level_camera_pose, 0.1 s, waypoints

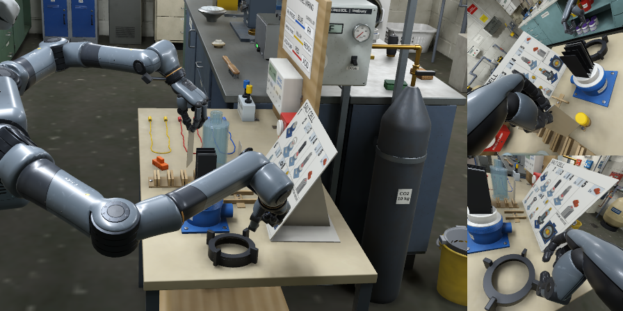R 107 782 1398, -31 93 20, 55 0 83, 7, tips 17 30 107, 25 62 109, 6 44 75, -13 40 67. L -80 675 1767, 4 100 6, -91 1 43, 0, tips 17 -40 123, 24 -54 124, 6 -51 125, -13 -42 58. Camera 1744, 2 39 92, 100 -6 0
R527696600469593520555500583007t500500500i500500500m500500500r500500500 L480669692504600506409501543000t500500500i500500500m500500500r500500500

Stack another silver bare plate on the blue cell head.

R527696599469593520556501583008t500499500i499501501r500500499 L476665679510599506429503570000t503481493i499509496m500510494r500499499
